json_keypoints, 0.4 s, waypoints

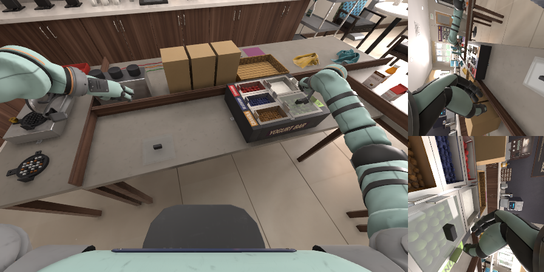R 660 -490 184, 17 -61 -78, 96 29 -2, 28, tips 12 19 104, 18 60 105, 3 60 106. L 469 260 310, 56 12 -82, -21 98 0, 14, tips 13 -26 105, 20 -53 105, 5 -53 105. Base. Head 0 50. Camera 122 0 606, 56 0 -83, 0 -100 0
{"right": {"points": [639.6, -417.3, 277.0, 636.8, -497.1, 184.3, 682.7, -483.4, 183.5], "thumb": [12.5, 19.0, 104.3], "index": [17.7, 59.6, 105.3], "middle": [3.2, 59.6, 105.8]}, "left": {"points": [401.1, 245.5, 408.3, 465.1, 276.1, 310.0, 472.1, 243.1, 310.1], "thumb": [12.5, -26.3, 105.0], "index": [20.2, -52.8, 105.4], "middle": [5.1, -52.5, 105.3]}, "base": [0.0, 0.0, 0.000], "head": [0.000, 0.874]}

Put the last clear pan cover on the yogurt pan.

{"right": {"points": [630.5, -410.2, 281.5, 630.5, -490.1, 188.9, 676.1, -474.5, 188.0], "thumb": [12.6, 18.9, 104.3], "index": [17.6, 59.1, 105.2], "middle": [3.3, 59.7, 105.8]}, "left": {"points": [402.9, 245.3, 405.2, 463.4, 280.9, 305.4, 473.7, 237.8, 306.2], "thumb": [12.5, -19.8, 105.0], "index": [20.2, -58.9, 105.4], "middle": [5.1, -59.0, 105.3]}, "base": [-0.1, 0.2, 0.000], "head": [-0.002, 0.873]}
